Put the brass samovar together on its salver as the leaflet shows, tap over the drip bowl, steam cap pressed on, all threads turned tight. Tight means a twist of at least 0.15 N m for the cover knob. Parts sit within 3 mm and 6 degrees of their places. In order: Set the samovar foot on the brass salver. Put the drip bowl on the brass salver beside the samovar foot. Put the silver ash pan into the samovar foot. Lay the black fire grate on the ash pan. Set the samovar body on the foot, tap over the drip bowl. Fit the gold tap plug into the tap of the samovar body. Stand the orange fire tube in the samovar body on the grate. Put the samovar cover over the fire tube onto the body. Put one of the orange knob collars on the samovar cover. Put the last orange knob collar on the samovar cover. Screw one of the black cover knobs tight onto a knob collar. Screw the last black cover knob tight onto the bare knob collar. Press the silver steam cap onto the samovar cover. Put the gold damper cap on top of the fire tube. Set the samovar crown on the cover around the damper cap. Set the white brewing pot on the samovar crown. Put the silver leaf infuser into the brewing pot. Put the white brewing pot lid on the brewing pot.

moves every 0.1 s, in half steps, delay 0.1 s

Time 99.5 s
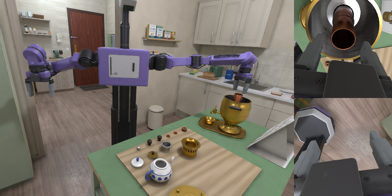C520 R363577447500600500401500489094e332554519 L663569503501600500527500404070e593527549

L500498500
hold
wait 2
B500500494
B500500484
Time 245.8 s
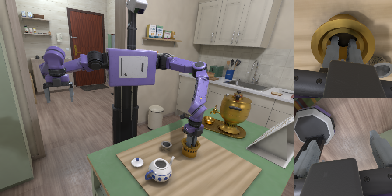C520 R395577433500600500406500466094e348554496 L568632430500600500408500460033e587537501

hold
L500496500
L502482500
L504462502
L517434509500498500500e522468526
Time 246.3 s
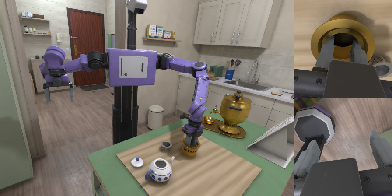C520 R395577433500600500406500466094e348554496 L569630430500600500408500460033e588535502

L535414519500494500500e531460540
L560404530500486500500e540456557
L579406540500480500500e541456565
L593410549500474500500e541458573
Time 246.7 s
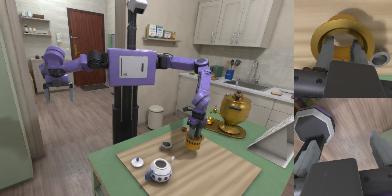C520 R395577433500600500406500466094e348554496 L575616433500600500410500456033e594528510

L597412551500470500500e538466579
L596412555502470500500
L594412557502470500500
L592412559502470500500
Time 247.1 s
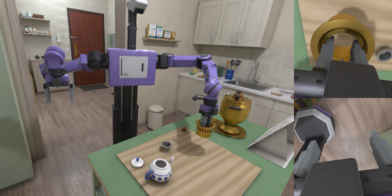C520 R395577433500600500406500466094e348554496 L591601442500600500419500442032e600522524

L594412559500470500500
L594412561500468500500
L592412563500470500500e511488567
L590412565502468500500e510496561
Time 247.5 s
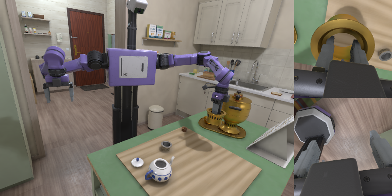C520 R395577433500600500406500466094e348554496 L607586451500600499430499428032e603519536

L587412566502470500500
L587410568502470500500
L585412570502470500500
L585412572502468500500
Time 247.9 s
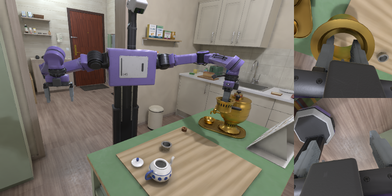C520 R395577433500600500406500466094e348554496 L622572462500600499444499417032e604518546

L583412574502468500500
L583412574500470498500
L583416578500470498500
L586430584500470498500
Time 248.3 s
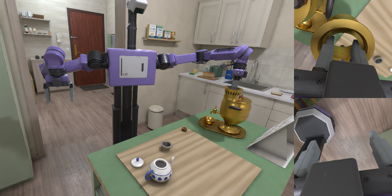C520 R395577433500600500406500466094e348554496 L636557475500600499459499409032e604517551

L590446593502468500500
L591460599502470500500e501506518
L589470601502470500500e501508514
L580494592502474500500
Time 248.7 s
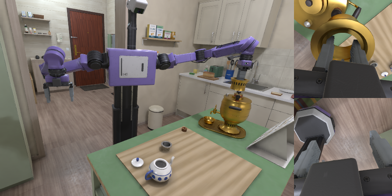C520 R395577433500600500406500466094e348554496 L651547490500600499476499403032e604517555

L565518577502480500500
L542536553
L526542532500494498500
L511536515
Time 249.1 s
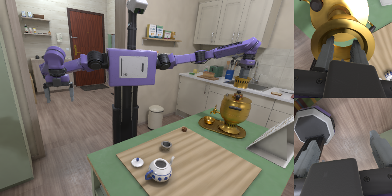C520 R395577433500600500406500466094e348554496 L662551502499600500487500401032e604520558

L506526506
hold
L500504502
hold
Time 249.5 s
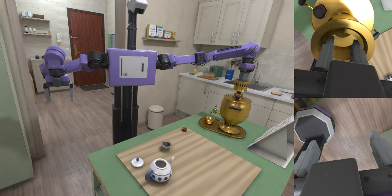C520 R395577433500600500406500466094e348554496 L663555503500600500488500401033e604522559

hold
hold
L498512500
L498530500
L498548500502500502500
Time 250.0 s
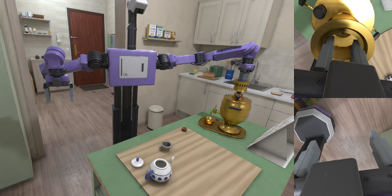C520 R395577433500600500406500466094e348554496 L663556503500600500488500401033e604523560

L500556500
L500556500
L500550500
L500536500
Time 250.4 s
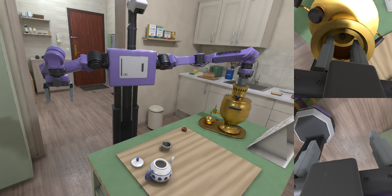C520 R395577433500600500406500466094e348554496 L663567503499600501488500401033e604525561

L500522500
L498510500
hold
hold
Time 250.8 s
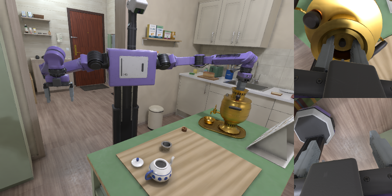C520 R395577433500600500406500466094e348554496 L663570503499600500488500401033e604526562

hold
L500500502500500500497
hold
L500500502500500500493
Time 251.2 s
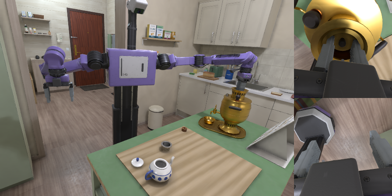C520 R395577433500600500406500466094e348554496 L663570503499600500488500401030e604526562

hold
L500496500
L500482500
L500464498
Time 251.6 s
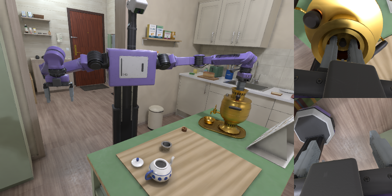C520 R395577433500600500406500466094e348554496 L663569503499600500488500401022e604526562

L496434496
L489414489500502500500
L470414472500508500500
L451438450500514500500
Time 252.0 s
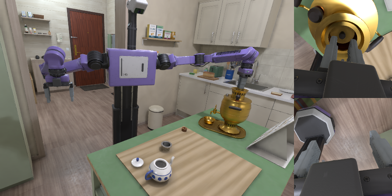C520 R395577433500600500406500466094e348554496 L662558502500600500487500401022e604522559

L433480431500522500500
L424520420500526500491
L418550416500530500500
L418564416500532502500
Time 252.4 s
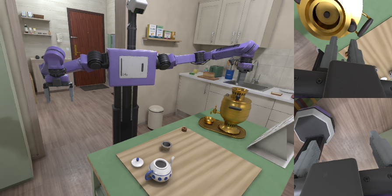C520 R395577433500600500406500466094e348554496 L649556489500600500473500404013e604520557

L418572418500532502500e504506476
L420574418500532502500e504508468
L420576418500532500500e503504464
L420576418498532500500
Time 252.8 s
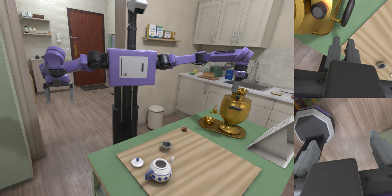C520 R395577433500600500406500466094e348554496 L637567477500600501457501410013e605521552

L420576418498532500500
L420576418498532500500
L420574418498534502500
L420574418498534502500
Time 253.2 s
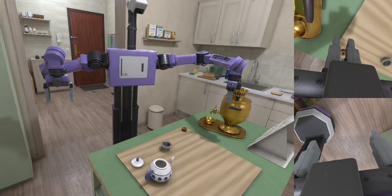C520 R395577433500600500406500466094e348554496 L623580463500600501441501419013e604519543

L420576418498534502500e490506421
L420576418498532500500e486512419
L422576416498532500500e480516414
L422576416498532500500e476524414
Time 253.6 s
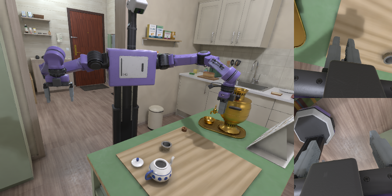C520 R395577433500600500406500466094e348554496 L609592449500600501426501432013e601521529

L420574416498532500500
L420576418498532500500
L420576418498532500500
L422574418498532500500
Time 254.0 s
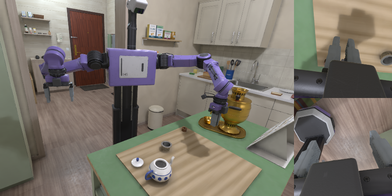C520 R395577433500600500406500466094e348554496 L595605435500600501415501447013e595525513

L427568425496528500500
L437560433496520500500e453542434
L453544451498512500500e459534453
L468530468498506500500e472526470
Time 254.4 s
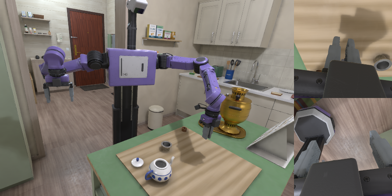C520 R395577433500600500406500466094e348554496 L583616423500600501408500461013e586532500

L485516483
hold
hold
L500500500
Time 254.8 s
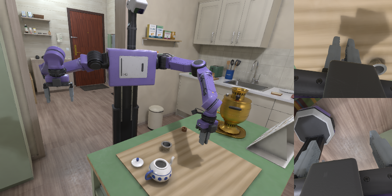C520 R395577433500600500406500466094e348554496 L580619420500600500407500462013e584534498

hold
hold
B500500492
B500500476
R498500502 L498500498 B500500458
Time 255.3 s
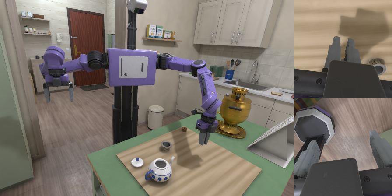C520 R392577435500600500405500469094e347554499 L578619417500600500406500465013e583534495

L494498498 B500500443
R494502502 B500500433
L494498500 B500500428
L498500500 B500500428
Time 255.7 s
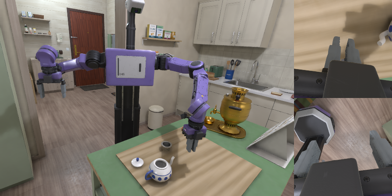C520 R373577451500600500401500486094e341554521 L552619400500600500402500482013e572534475

B500500432
B500500441
B500500454
L504500500 B500500470
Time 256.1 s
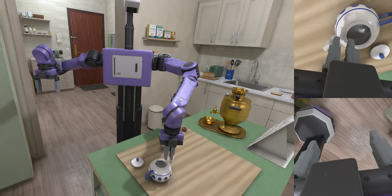C520 R358577469500600500400500503094e339554544 L526619388500600500400500499013e559534459

hold
R504498496 L508500501
hold
hold
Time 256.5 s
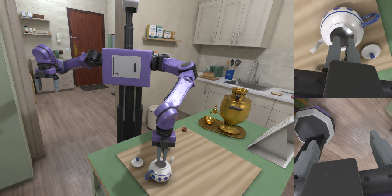C520 R357577471500600500400500505094e339554546 L523619386500600500400500501013e557534457

hold
hold
R500500502
hold
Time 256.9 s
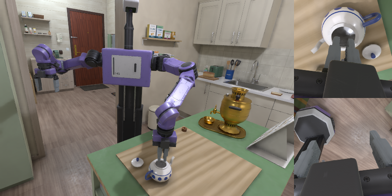C520 R357577471500600500400500505094e339554546 L523619386500600500400500501013e557534457

hold
hold
hold
L498516502
L498532502
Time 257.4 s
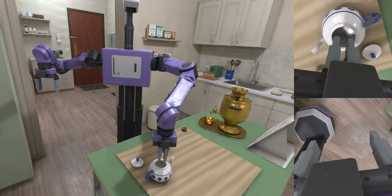C520 R357577471500600500400500505094e339554546 L523619386500600500400500501013e557534457

L498548502
L500550500
L500542500
L500528502
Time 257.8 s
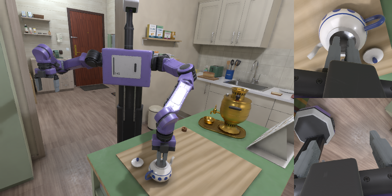C520 R357577471500600500400500505094e339554546 L523627387500600500400500501013e555538456

L500514502
L500506502500500500516
L500502500
hold
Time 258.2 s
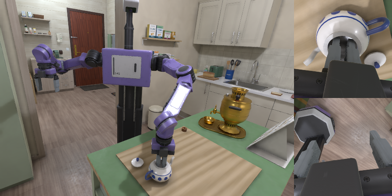C520 R357577471500600500400500505094e339554546 L523629387500600500400500501025e554539456

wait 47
L500498500
L500484500
L504464502
L518434507e537462515
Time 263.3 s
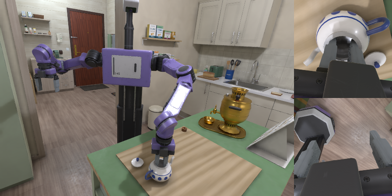C520 R357577470500600500400500505094e339554546 L523627387500600500400500501025e555537456

L537414519e558454524
L566408533
L589416547500498500500
L604424554
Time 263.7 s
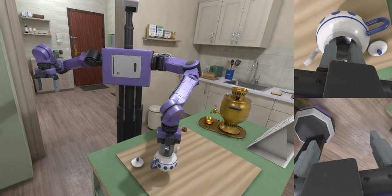C520 R357577471500600500400500505094e339553546 L532613391500600500400500501024e567529462

L610428556
L610428556e586474580
L610428556e580482586
L610428558e572492585
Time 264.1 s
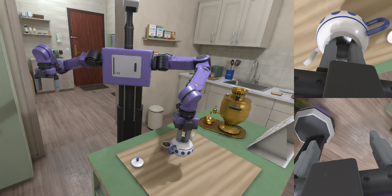C520 R357577471500600500400500505094e339554546 L551601400500600499400500500024e582523475

L610428558502498500500
L610428558
L610428556
L610428556
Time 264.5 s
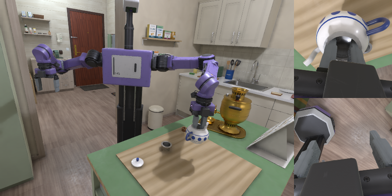C520 R357577471500600500400500505094e339554546 L570589410500600500400500500024e593523490

L610428556
L610428556
L610428556
L610428556
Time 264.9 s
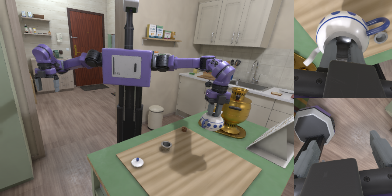C520 R357577471500600500400500505094e339554546 L588577419500600500400500500024e599525503

L610428556500498500500
L610428556
L610428556
L610428556
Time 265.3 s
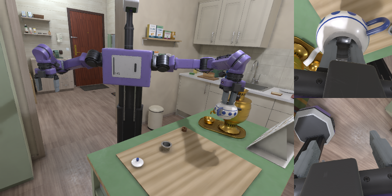C520 R357577471500600500400500505094e339554546 L607565429499600499400499499024e601528510

L610428556502498498500
L610428556
L608428556
L601432551
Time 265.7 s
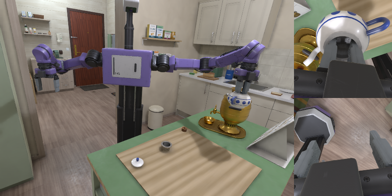C520 R357577471500600500400500505094e339554546 L626553438500600500400500498024e601528512

L589440547
L566456535
L544468525
L523482514
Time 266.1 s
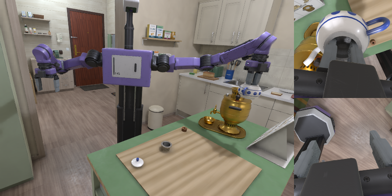C520 R357577471500600500400500505094e339554546 L639545444500600500400500498024e600524510

hold
hold
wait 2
B500500501
B500500504
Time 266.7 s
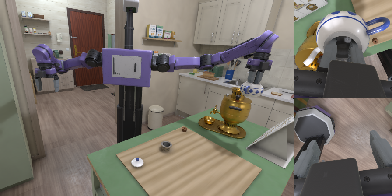C520 R357577471500600500400500505094e339554546 L640544445500600500400500498024e600524510

B500500507
B500500510
L500498500 B500500512
B500500515
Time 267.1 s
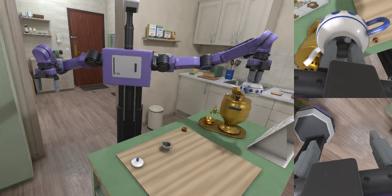C520 R359577468500600500400500503094e339554543 L642544448500600500400500496024e601524513

B500500516
B500500517
B500500517
B500500518
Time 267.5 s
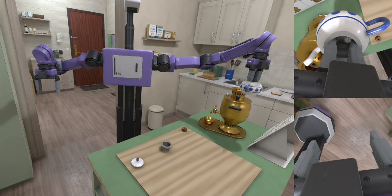C520 R363577463500600500400500499094e339554537 L646544456500600500400500491024e603524520

B500500518
B500500517
B500500515
B500500514
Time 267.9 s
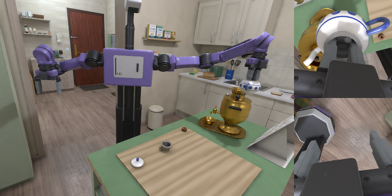C520 R367577458500600500400500494094e339554531 L650544465500600500401500486024e604524526

B500500512
B500500510
B500500507
hold
